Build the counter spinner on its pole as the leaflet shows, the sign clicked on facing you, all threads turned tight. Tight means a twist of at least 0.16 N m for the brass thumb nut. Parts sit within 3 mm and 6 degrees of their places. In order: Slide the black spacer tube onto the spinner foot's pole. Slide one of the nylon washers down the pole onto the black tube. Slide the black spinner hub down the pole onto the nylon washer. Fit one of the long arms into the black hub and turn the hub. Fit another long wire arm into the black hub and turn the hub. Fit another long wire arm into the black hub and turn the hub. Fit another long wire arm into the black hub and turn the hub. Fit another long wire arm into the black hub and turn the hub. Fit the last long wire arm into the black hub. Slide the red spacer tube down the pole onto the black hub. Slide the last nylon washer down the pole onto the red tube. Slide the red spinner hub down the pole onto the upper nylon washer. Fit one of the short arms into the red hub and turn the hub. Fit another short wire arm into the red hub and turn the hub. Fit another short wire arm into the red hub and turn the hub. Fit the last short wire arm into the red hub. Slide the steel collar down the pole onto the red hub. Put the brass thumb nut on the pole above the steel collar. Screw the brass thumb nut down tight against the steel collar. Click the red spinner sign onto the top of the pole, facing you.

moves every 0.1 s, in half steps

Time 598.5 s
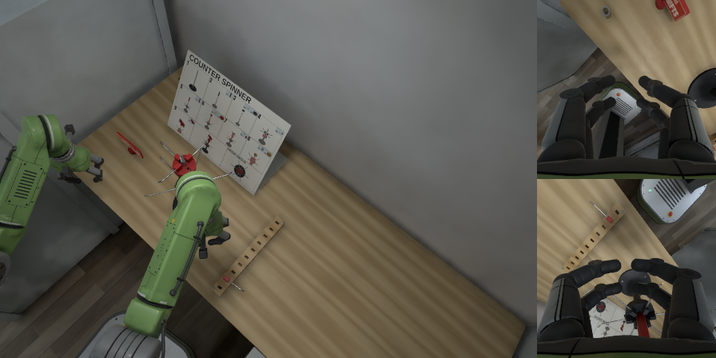C564 R476722311499600494402498482012t518486630i518514630m482514630r482486631e451668242 L386735361499600508599500512032t518524647i518477647m482476647r482524647e363689284

R546586445501452498500
R543586446501454498500
R543588446501456498500
R541590448502458496500
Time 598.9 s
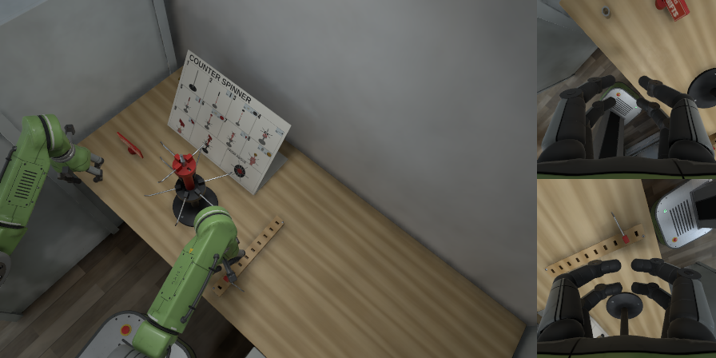C564 R485739302501600495412498453012t518486630i518514630m482514630r482486631e451676234 L386735361499600509599500512032t518524647i518477647m482476647r482524647e363689284

R540588449502458496500
R537580452499462497500
R532568459499468497500
R521548470501478498500
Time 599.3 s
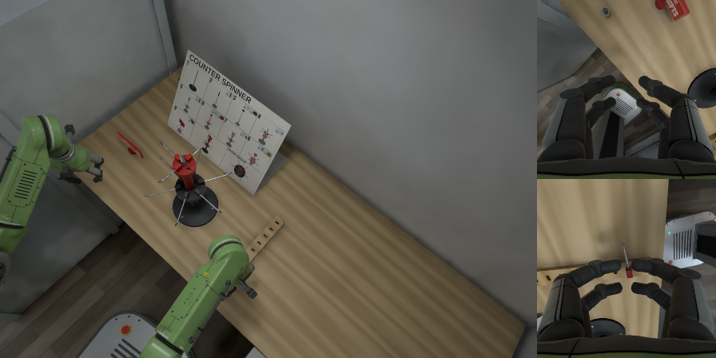C564 R494758291504600495431499428012t518486630i518514630m482514630r482486631e452682229 L386734361499600509599500512032t518524647i518477647m482476647r482524647e363689284

R512530481501486498500
R506512491
hold
hold
hold
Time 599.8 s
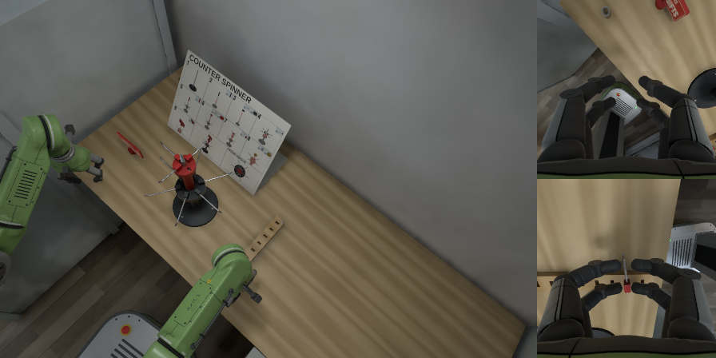C564 R496762288505600495436500423012t518486630i518514630m482514630r482486631e452683228 L386735361499600509599500512032t518524647i518477647m482476647r482524647e363689284

hold
hold
hold
R498498499
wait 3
R500504500502496501500
R500510500502494501500
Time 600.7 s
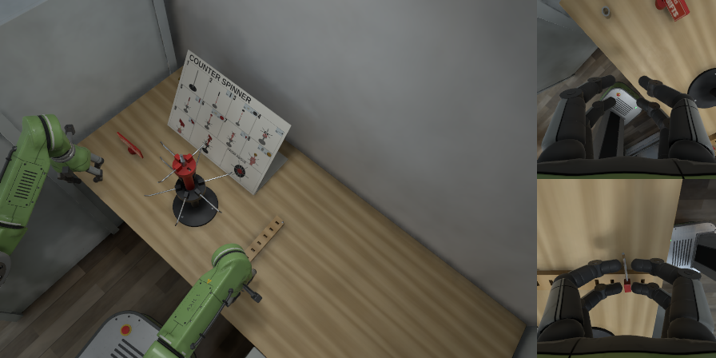C564 R496763289505600496436500423012t518486630i518514630m482514630r482486631e452683228 L386735361499600509599500512032t518524647i518477647m482476647r482524647e363689284

R500516500504490502500
R499522502504488502500
R499524502504492502500
R500524500502496501500
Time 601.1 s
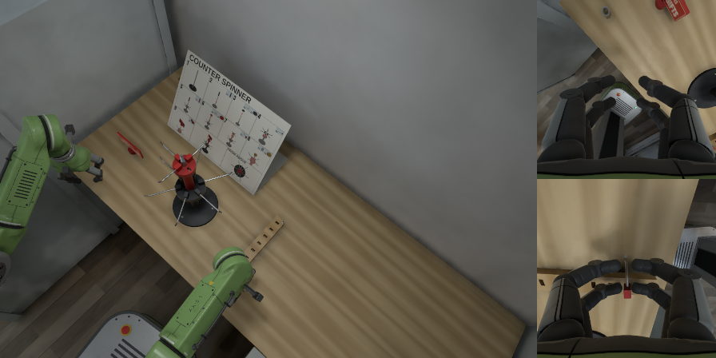C564 R496768290504600498442501419012t518486630i518514630m482514630r482486631e452685228 L386734361499600509599500512032t518524647i518477647m482476647r482524647e363689284

R501518498
R501512498
hold
hold
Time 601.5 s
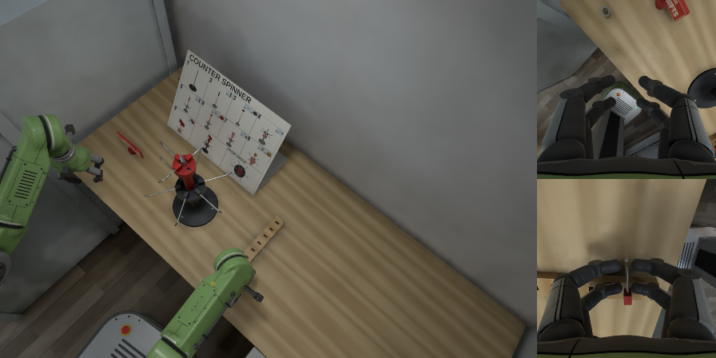C564 R496770290504600498442501418012t518486630i518514630m482514630r482486631e453686229 L386735361499600509599500512032t518524647i518477647m482476647r482524647e363689284

hold
Rt500506500i500495500m500495500r500505500
hold
Rr500505500
Rt500504500i500495500m500495500r500505500
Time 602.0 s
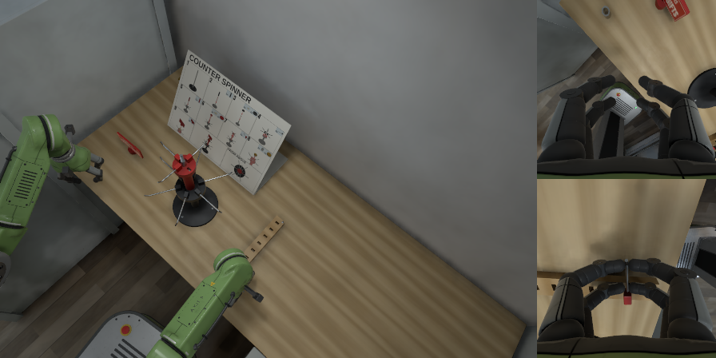C564 R496770290504600498442501418002t518492630i518510631m482510630r482490631e453686229 L386735361499600509599500512032t518524647i518477647m482476647r482524647e363689284

Rt500498500i500499500m500495500r500505500
Rt500499500m500499500r500502500
Rt500503497i500493496m500494496r500506496
Rt500505497i500492495m500493495r500507495
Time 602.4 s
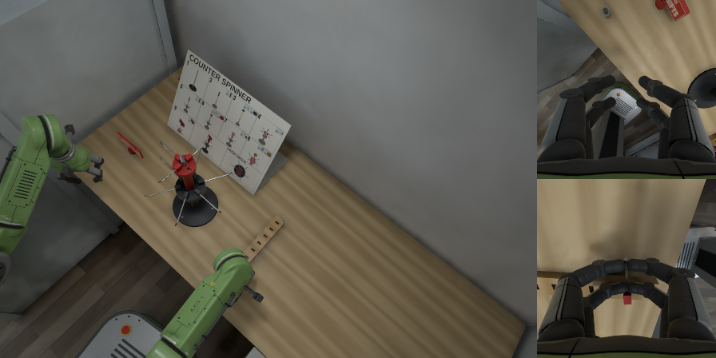C564 R496770289504600498442501418001t518491630i518508630m482508631r482493631e453686229 L386734361499600509599500512032t518524647i518477647m482476647r482524647e363689284

Rt500503498i500495497m500496497r500504497
Rm500496498
Rm500495497r500505497
Rt500503499i500495497m500494497
Rt500503498i500494496m500493496r500506496
R498496499t500504498i500493496r500507496
R498490499t500504497i500492495m500492495r500508495
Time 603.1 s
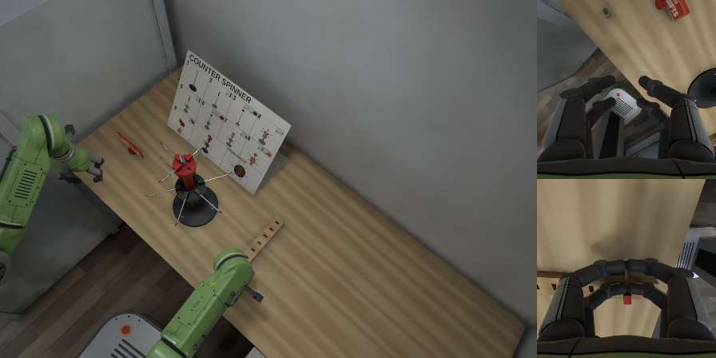C564 R496770290504600498442501418000t518493630i518507630m482508630r482493630e453686229 L386735361499600509599500512032t518524647i518477647m482476647r482524647e363689284

R499476497t500505497m500491495r500509495
R499458497i500491494m500490494r500510494
R499452497t500506496i500490493
R498458499i500489493m500489493r500511493e500478500
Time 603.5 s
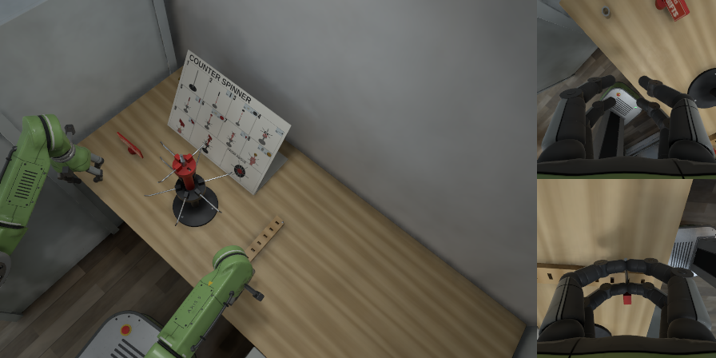C564 R496762289504600499442501418000t518493629i518507630m482507630r482493630e452684227 L386734361499600509599500512032t518524647i518477647m482476647r482524647e363689284

R499472497m500488492r500512492
R500486500t500507495i500488492m500487492
Rt500508495i500487491m500487491r500513491
hold
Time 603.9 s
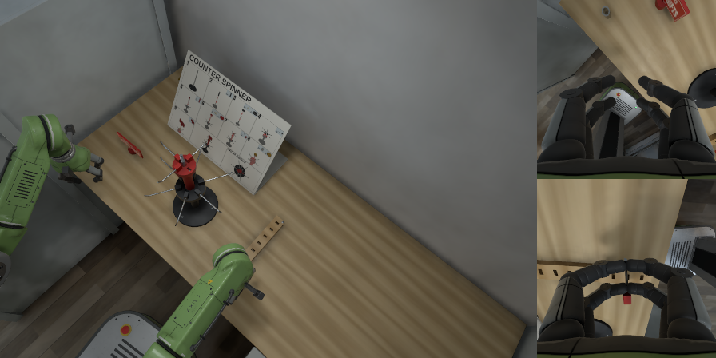C564 R496759290504600498442501418000t518493629i518507630m482507630r482493630e452681227 L386735361499600509599500512032t518524647i518477647m482476647r482524647e363689284

Rt500508494i500486490m500485490r500515490
R497494501
R494484509499500502500t500509493i500485489m500484489r500516489
R488466523500502504500
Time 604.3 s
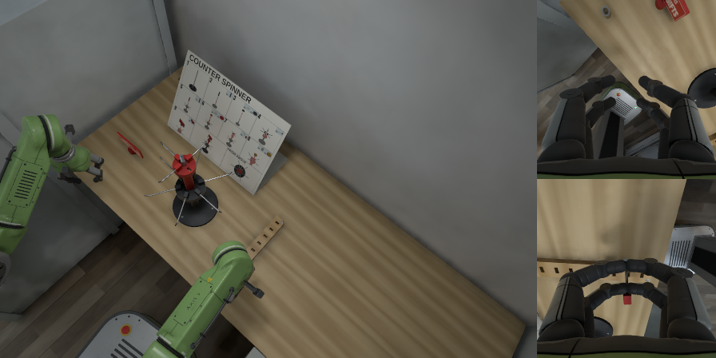C564 R495757291503600498442500418000t518493629i518506630m482507630r482493630e452681228 L386734361499600509599500512032t518524647i518477647m482476647r482524647e363689284

R482446540500502504500
R476428553500502504500
R472418562500504506500
R471408566500504506500
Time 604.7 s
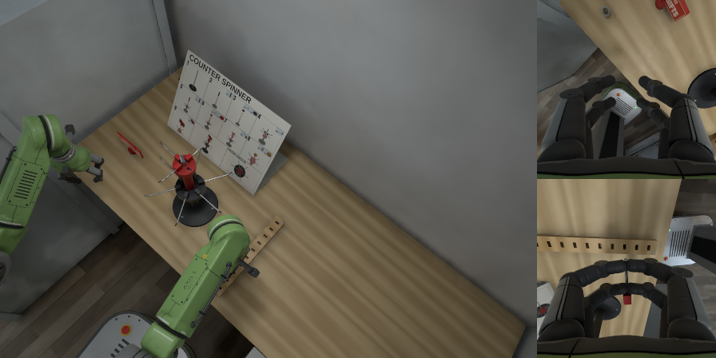C564 R490742303499600498440498420000t518493629i518506629m482507630r482493630e453675235 L386735361499600509599500512032t518524647i518477647m482476647r482524647e363689284

R470406563500504504500
R471404561500504504500
R471406561499504502500
R469406565500504500500
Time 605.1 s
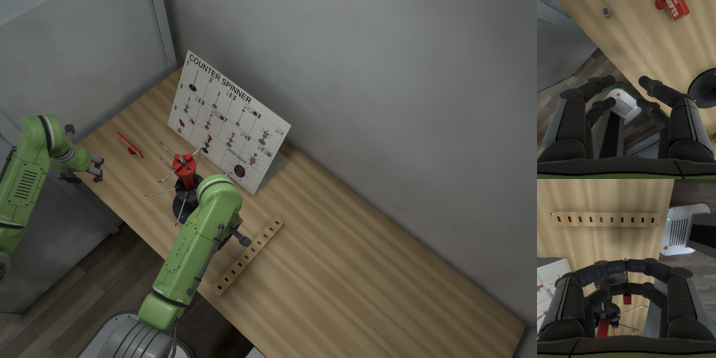C564 R484724315497600498438497421000t518493629i518506629m482507630r482493630e455666245 L386734361499600509599500512032t518524647i518477647m482476647r482524647e363689284

R468408567498504499500
R469410571498504499500
R468418573499506497500
R468428573499506493500e495454571
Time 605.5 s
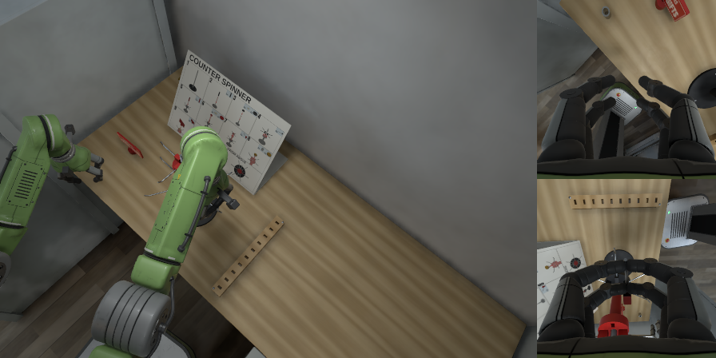C564 R478706331499600497435497424000t518493629i518506629m482507630r482493630e455653259 L386735361499600509599500512032t518524647i518477647m482476647r482524647e363689284

R469438570499504493500e490466572 Le500502504
R475454557500504494500e492468557
R484470539502502494500e493476538 Le501494503
R491486518
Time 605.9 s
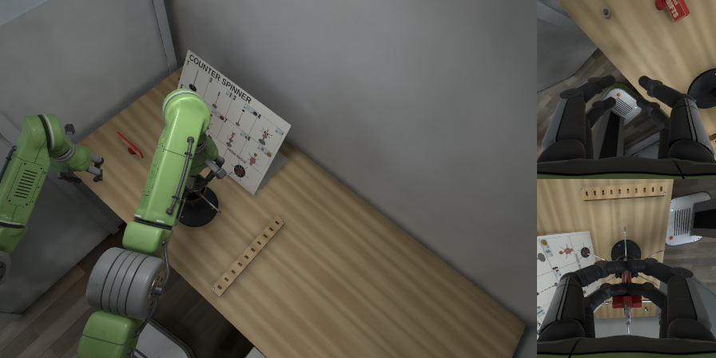C564 R472696344504600495433499426000t518493629i518506629m482507630r482493630e453646272 L386735362499600509599500512032t518524647i518477647m482476647r482524647e363689284

R497494503
hold
hold
hold
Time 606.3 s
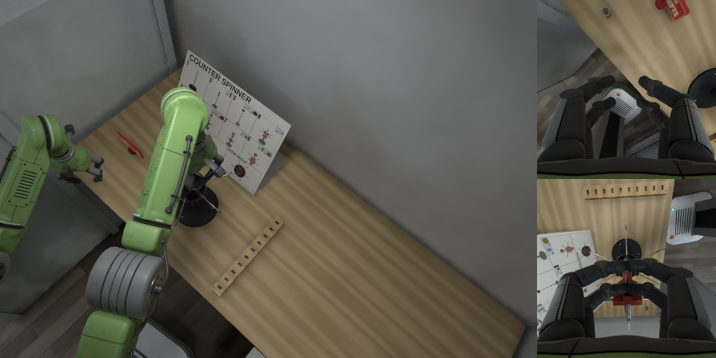C564 R472696344504600496433500426000t518493629i518506629m482507630r482493630e453646272 L386734361499600509599500512032t518524647i518477647m482476647r482524647e363689284

R501500498
hold
R496500498
R493502501500502500500
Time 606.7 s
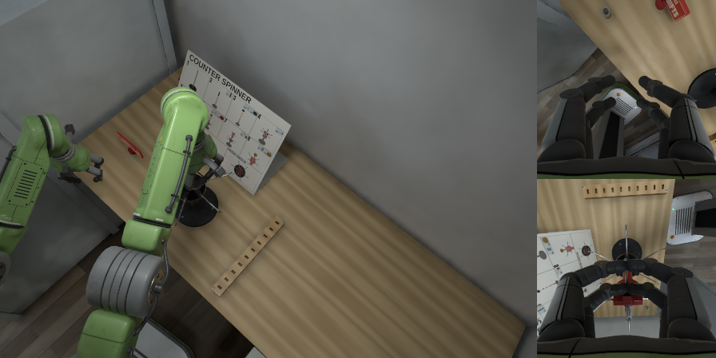C564 R472696345504600496433500426000t518493629i518506629m482507630r482493630e453646272 L386735361499600509599500512032t518524647i518477647m482476647r482524647e363689284

R490504504
R489506506499502502500
R492508503
R498510499
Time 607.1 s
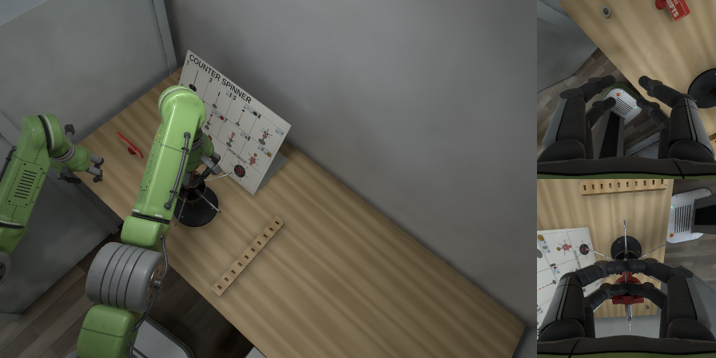C564 R470698346503600495432498426000t518493629i518506629m482507630r482493630e452646274 L386735361499600509599500512032t518524647i518477647m482476647r482524647e363689284

R499508497
R500504496
hold
hold
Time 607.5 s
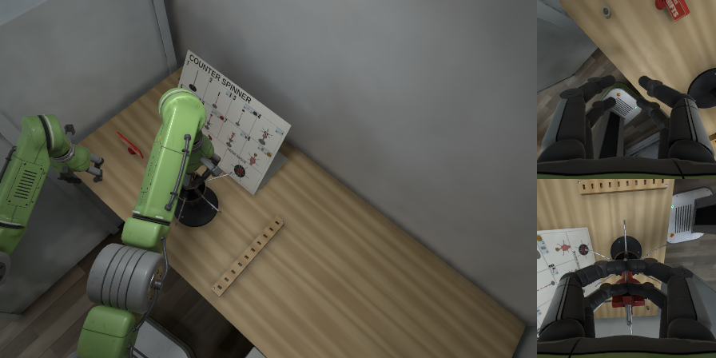C564 R470699346503600495432499426000t518493629i518506629m482507630r482493630e452648274 L386735361499600509599500512032t518524647i518477647m482476647r482524647e363689284

Rt501509493m499484490r499516490
hold
hold
hold
hold
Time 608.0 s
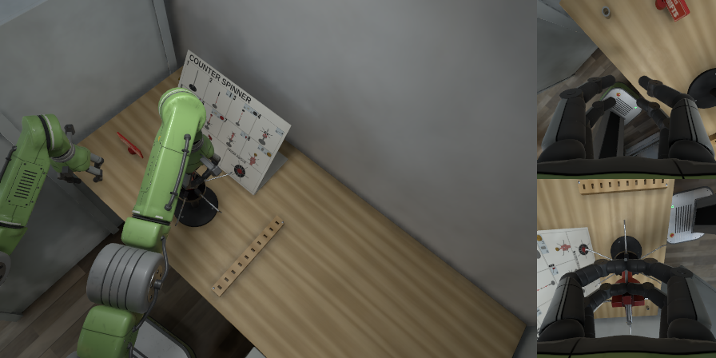C564 R470699346503600495432499426000t519494629i518506629m482507630r482493630e452648274 L386735361499600509599500512032t518524647i518477647m482476647r482524647e363689284

R502498494
hold
hold
hold
R500502496
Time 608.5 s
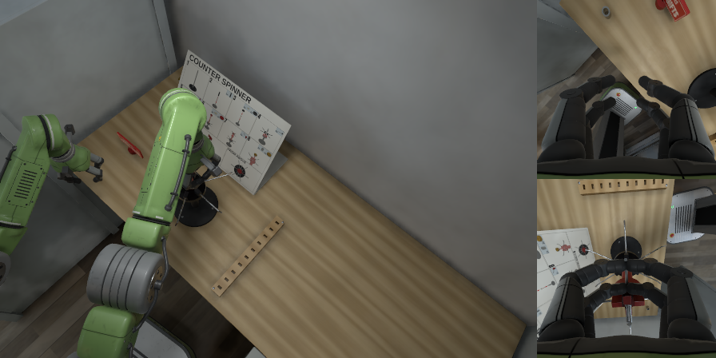C564 R470699346503600495432499426000t519494629i518506629m482507630r482493630e452648274 L386735361499600509599500512032t518524647i518477647m482476647r482524647e363689284

R500506496
R501510498500494500500
R504512502500490500500
R504508502500488500500
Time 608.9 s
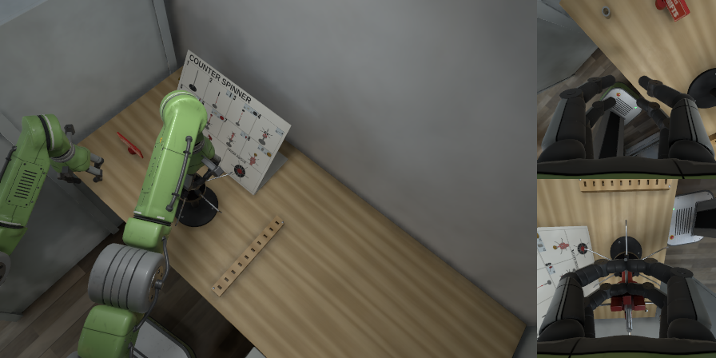C564 R470702347503600495436498423000t519493629i518506629m482507630r482493630e452648274 L386735361499600509599500512032t518524647i518477647m482476647r482524647e363689284

R504502500500488500500
R502500496500496500500
R500500494500504500500
R499500493500508500500
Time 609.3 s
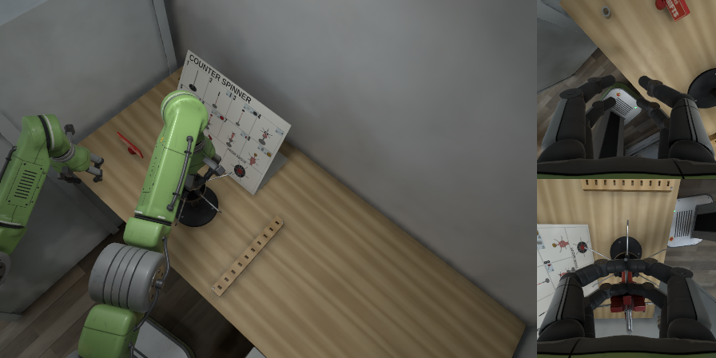C564 R470702347503600495437498422000t519494629i518506629m482507630r482493630e452648274 L386735361499600509599500512032t518524647i518477647m482476647r482524647e363689284

R499500493500508500500i500484488r500515491
hold
R500500496
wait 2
R500500496500502500500t500505497i500491495m500492496r500508496 L495506507504500502500
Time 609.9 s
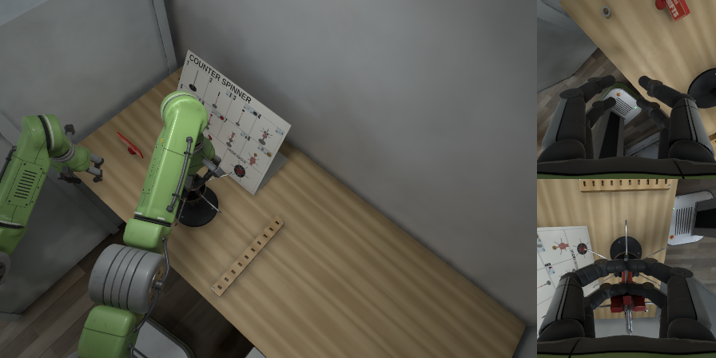C564 R470702346503600495435498424000t519493629i518506629m482507630r482493630e452649274 L386735361499600509599500512032t518524647i518477647m482476647r482524647e363689284

Rt500499500i500499500m500499500r500501500 L489514517508498501500
Ri500501500m500501500r500499500 L479528535514498502500
R501498498t500498500i500502500m500502500r500498500 L472538553521498502500
R501496498i500502500m500503500r500498500 L463550569526498504500
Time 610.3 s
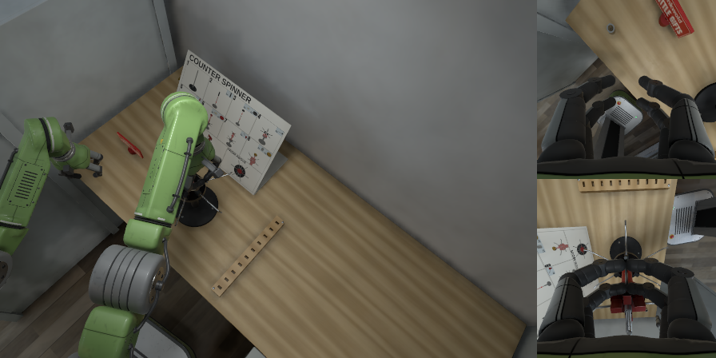C564 R470702346503600495434498425000t519492629i518507630m482508630r482492630e452649274 L381740369497598517599500513032t518524647i518477647m482476647r482524647e362692285

R501490498t500497500i500503500m500503500r500497500 L458556576531496504500
R499482497t500496500i500505500m500504500r500495500 L457560580533496505500
R500470496i500505500m500504500 L458558576533496505500
R503460493503498499500t500497501m500503501 L462550567531496504500
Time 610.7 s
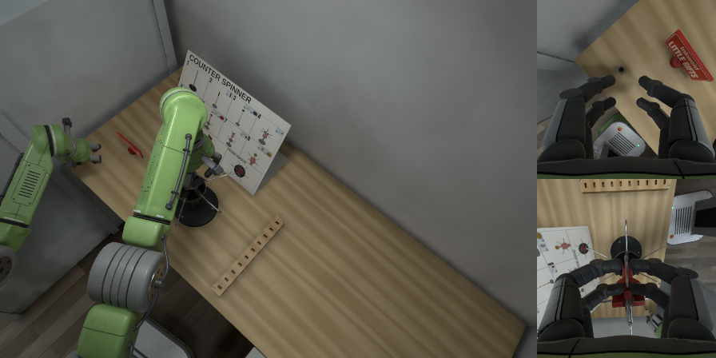C564 R470698347503600495434498425008t519488630i518512630m482512630r482488630e452647274 L373753387493593537599501516032t518524647i518476647m482476647r482524647e361696288

R511452489506498496500r500498501 L470540553527498502500
R527446476511498494500 L481524536519500501500
R543442464519498490500 L491512518511500500500
R561440451526496485500 L496504505506500500500
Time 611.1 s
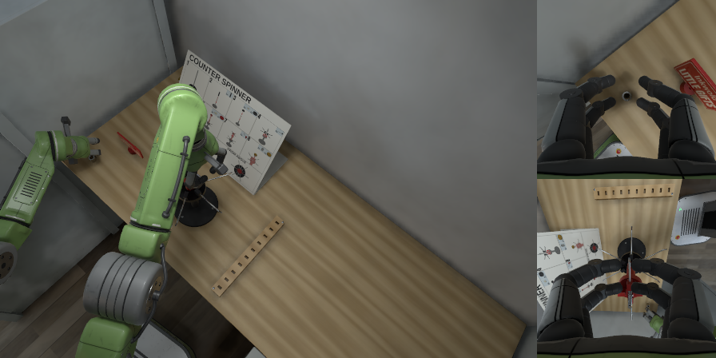C564 R474689344506600502435506424011t519486630i518514630m482514631r482486631e453646268 L368759396492588548599500517032t518524647i518476647m482476647r482524647e360698289

R572440445525494480500
R577436445522492477500
R579436448517492474500
R580434453511494472500
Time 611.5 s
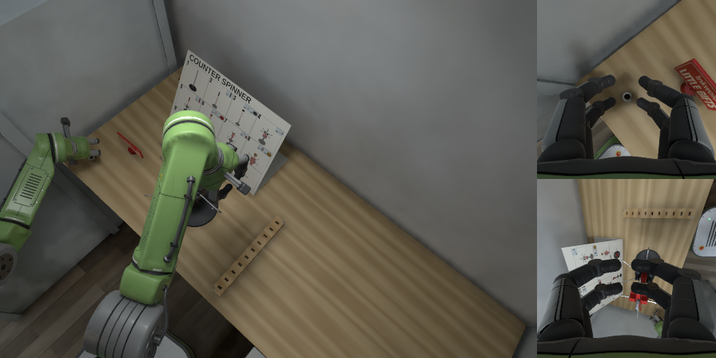C564 R489676334520596521442529424011t519486630i518514630m482514631r482486631e455650254 L368759396492587549599500517032t518524647i518476647m482476647r482524647e360698289

R579432454506494470500e512502481 Le501498503
R577432454499494470500e517506496 Le501496503
R576434451495496470500e515496500
R576432451492498471500e516486502
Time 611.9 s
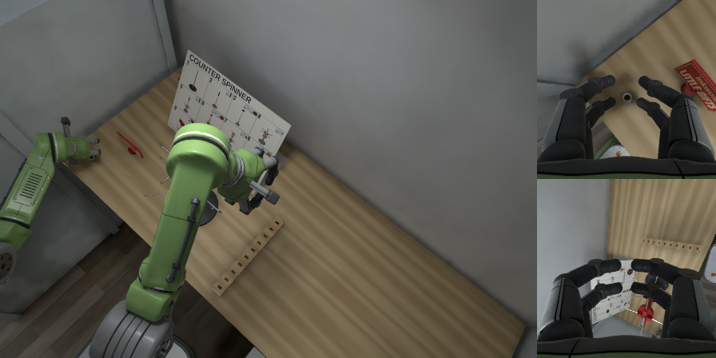C564 R508660324541588525454544422011t519486630i518514630m482514631r482486631e458650251 L368760396492587549599500517032t518524647i518476647m482476647r482524647e360698289

R577432449488498471500e520482504
R576432447485498474500e522480509
R574434446482500475500e526476506
R573436443479500476500e524474505 Le501502503
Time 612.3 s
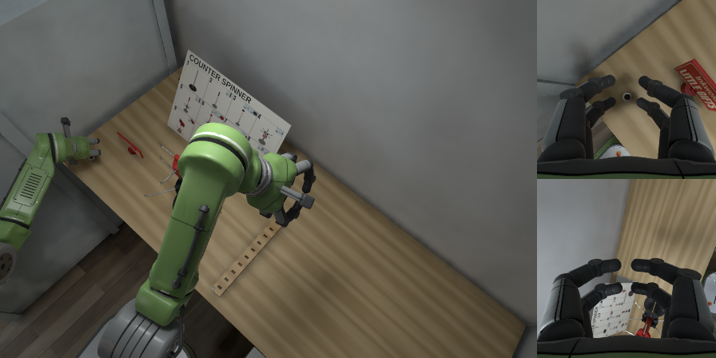C564 R525645313556581518464543417011t519486630i518514630m482514631r482486631e462646251 L368760396492587549599500517032t518524647i518476647m482476647r482524647e360697289

R572436441479502478500e523468501
R571438436476502479500e525472502 Le501502503
R570438434475504481500e529474503
R569444431474504483500
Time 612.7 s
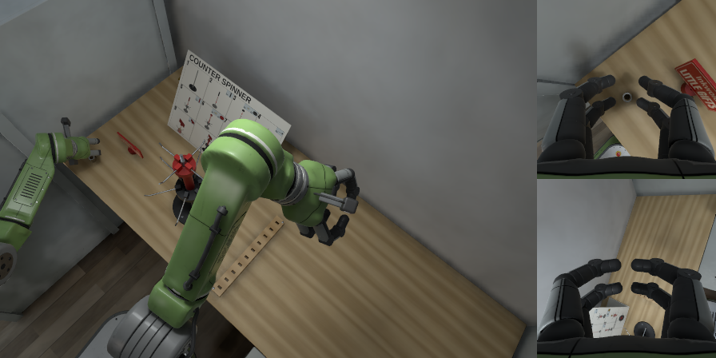C564 R541632300567574503468533411011t519486630i518514630m482514631r482486631e468640251 L368760396492587549599500517032t518524647i518476647m482476647r482524647e360698289

R567444430474504485500
R567448426473506487500
R566448423474508489500
R564452422474508489500
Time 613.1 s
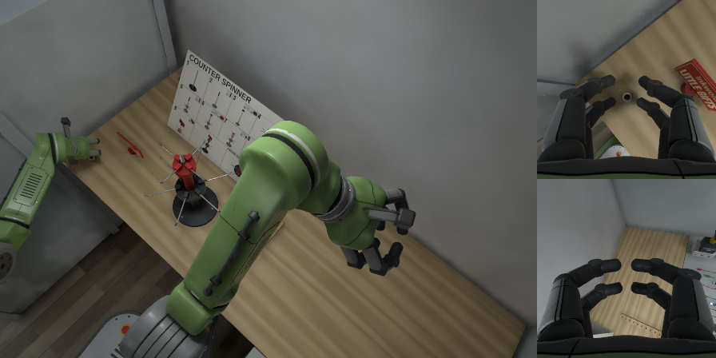C564 R556621284573567487467518407011t519486630i518514630m482514631r482486631e474633250 L368760396492587549599500517032t518524647i518476647m482476647r482524647e360697289

R562454422473508491500
R556458426477506493500
R546464435481506494500
R532476453484504496500
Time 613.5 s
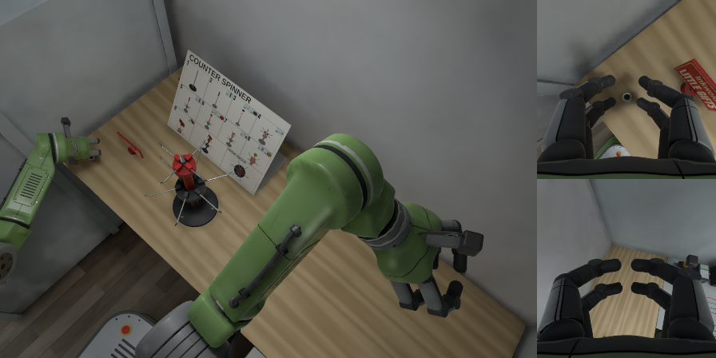C564 R568612269575560472463504407011t519486630i518514630m482514631r482486631e480628247 L368760396492587549599500517032t518524647i518476647m482476647r482524647e360697289

R518484471490504498500
R509492484
R500496494499500497500
hold
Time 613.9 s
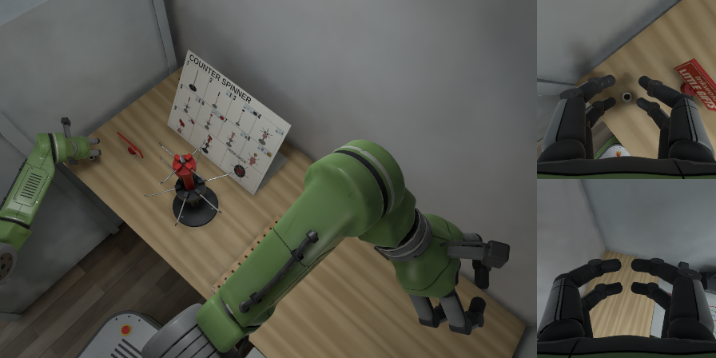C564 R571610265575558468461500408011t519486630i518514630m482514631r482486631e482627247 L368760396492587549599500517032t518524647i518476647m482476647r482524647e360697289

hold
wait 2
R496500498 L499500497
hold
hold
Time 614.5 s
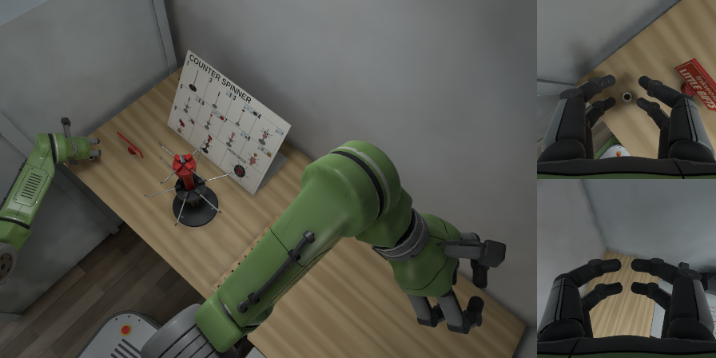C564 R571610265576557468462500408011t519486630i518514630m482514631r482486631e482627247 L368760396492587549599500517032t518524647i518476647m482476647r482524647e360697289

R496498498 L498500499
hold
hold
L498504499
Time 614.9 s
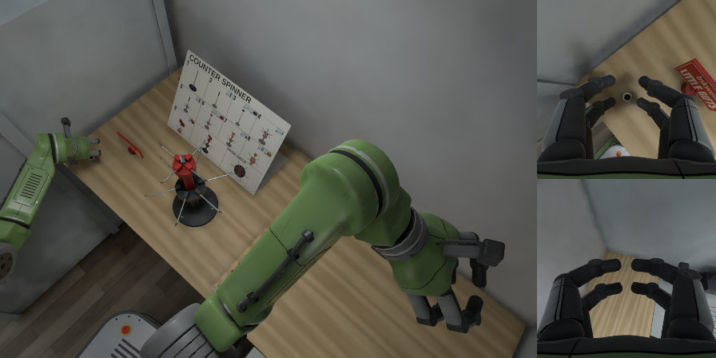C564 R571610265576557468462500408011t519486630i518514630m482514631r482486631e482627247 L368760396492587549599500517032t518524647i518476647m482476647r482524647e360697289

L499512502
L500522504
L502528505
L501530503
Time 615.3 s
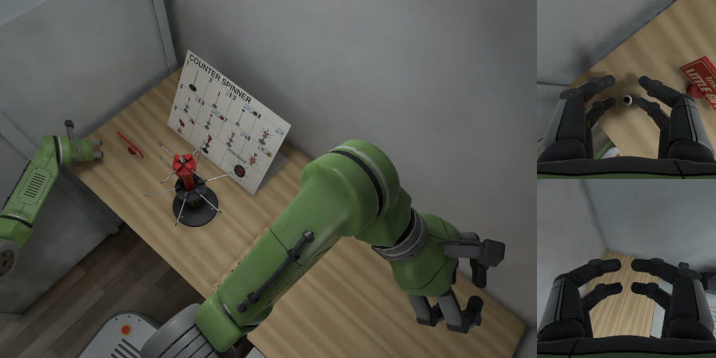C564 R571610265576557468462500408011t519486630i518514630m482514631r482486631e482627247 L368765397491587549599500517032t518524647i518476647m482476647r482524647e360697291

L500526500
L499518497
L498508499
hold
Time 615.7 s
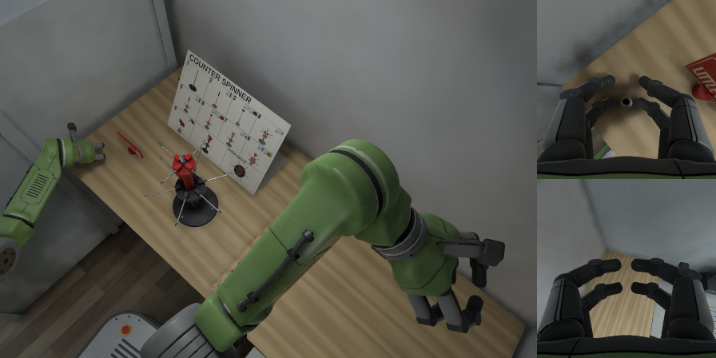C564 R571610265576557468462500408011t519486630i518514630m482514631r482486631e482627247 L368769397492587549599500517032t518524647i518476647m482476647r482524647e360698292

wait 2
Lt500495500i500505500m500505500r500495500
hold
Lt500495500i500506500m500505500r500495500
Lt500495500i500506500m500505500r500495500
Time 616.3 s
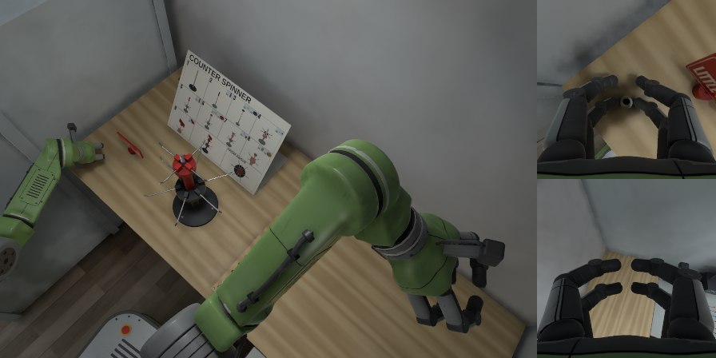C564 R571610265576557468462500408011t519486630i518514630m482514631r482486631e482627247 L368769397492587549599500517022t518519646i518481647m482480647r482520647e360698292

Lt500495500m500505500r500495500
Lt500493497i500511496m500511496r500489496
Lt500499500i500501500m500502500r500498500
Lr500499500
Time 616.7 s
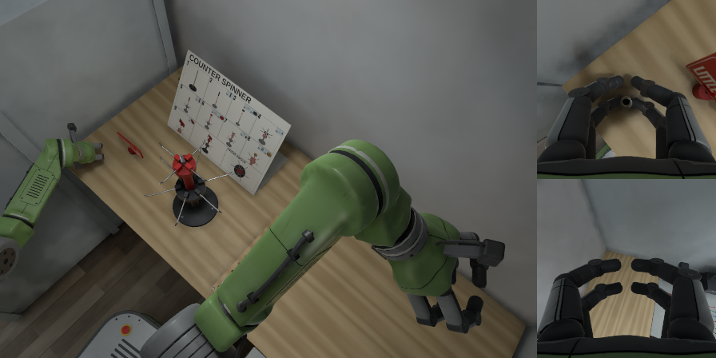C564 R571610265576557468462500408011t519486630i518514630m482514631r482486631e482627247 L368769397492587549599500517008t518513645i518489645m482485646r482515646e360698292

Lt500502502m500501501
Lr500498500
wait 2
Lm500503499r500497500
L499496497r500497499
L499490497
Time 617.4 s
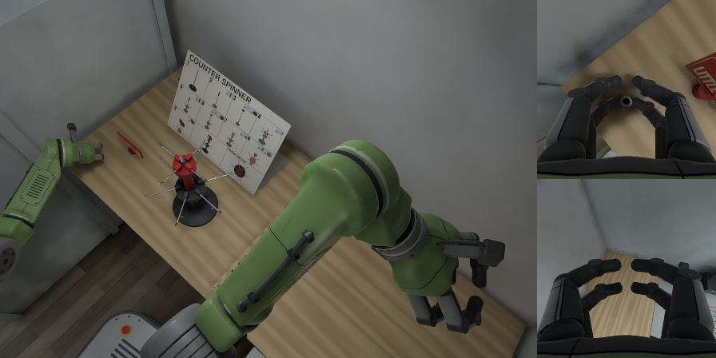C564 R571610265576557468462500408011t519486630i518514630m482514631r482486631e482627247 L368769397492587549599500517013t518515647i518485647m482484647r482516647e360698292

L500476500m500503499r500497499
L500456500m500504499r500497499
L498448499
L499458497r500496499
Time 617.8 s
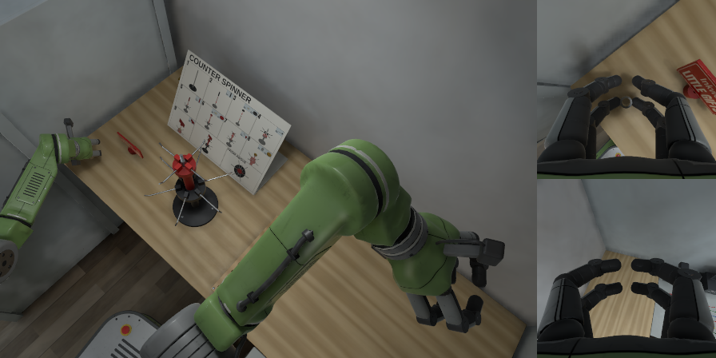C564 R571610265576557468462500408011t519486630i518514630m482514631r482486631e482627247 L368761397492587549599500517013t518515647i518485647m482484647r482516647e360697290

L498472499m500504499
Lm500504498r500496498
hold
hold
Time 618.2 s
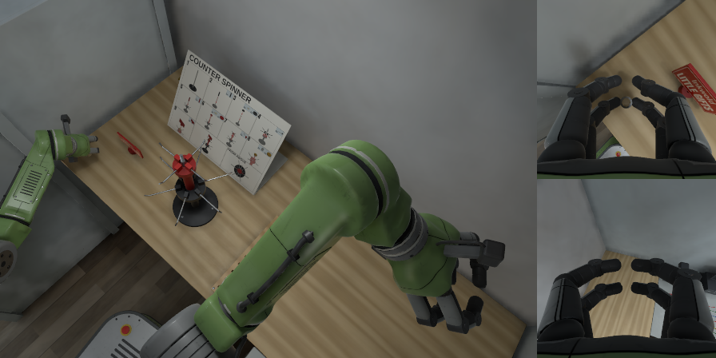C564 R571610265576557468462500408011t519486630i518514630m482514631r482486631e482627247 L368758397492587549599500517013t518515647i518485647m482484647r482516647e360697290

L507490492m500505498r500495499
L518478483501500498500r500495499
L533460472502500494500
L546444462503502493500r500495498
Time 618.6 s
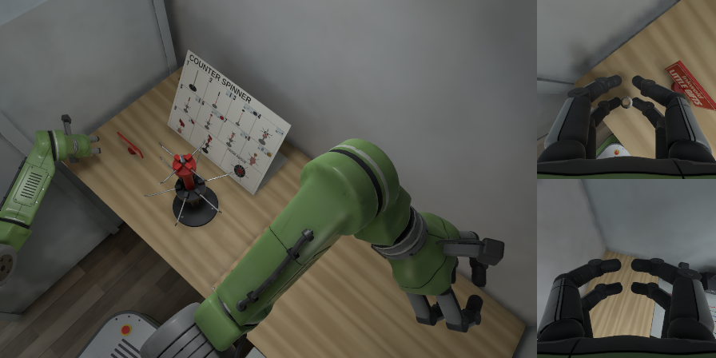C564 R571610266576557468462500408011t519486630i518514630m482514631r482486631e482627247 L371755395492586550599499517013t518515647i518485647m482485647r482516647e361697287

L558426459505502493500e507504468
L565418457503502493500e508502475
L569412463503502493500r500495498
L571410469502500494500
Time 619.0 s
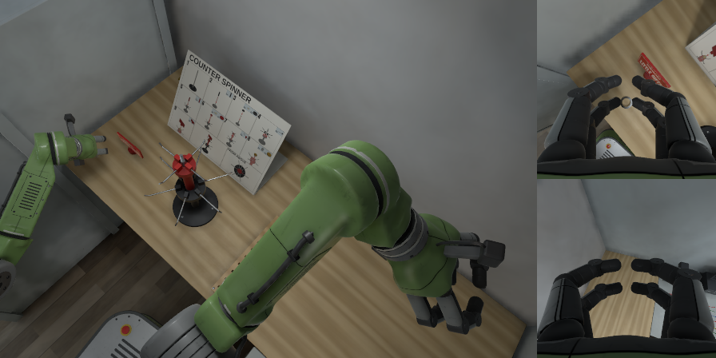C564 R571610265576557468461500408011t519486630i518514630m482514631r482486631e482627247 L385737386498585553599493515014t518515647i518485647m482485647r482515647e362697281

L570410470500500494500m500505498r500494498
L571410475500498496500
L570408477
L574408476499498497500m500506499
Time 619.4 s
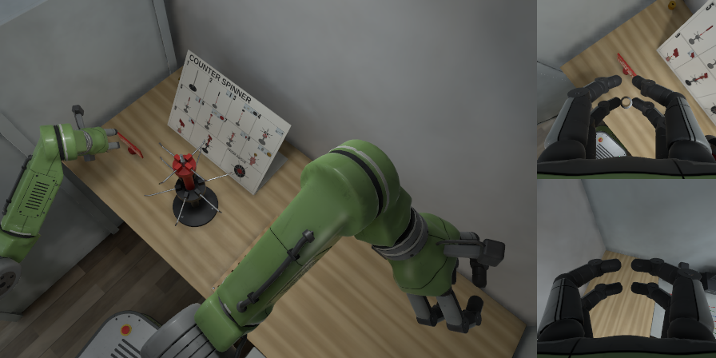C564 R571610265576557468462500408011t519486630i518514630m482514631r482486631e482627247 L400718381500584554598490516014t518515647i518485647m482485646r482515647e367693283

L576410477499496497500
L576410479498496499500
L578412478497494501500
L581416477497494501500
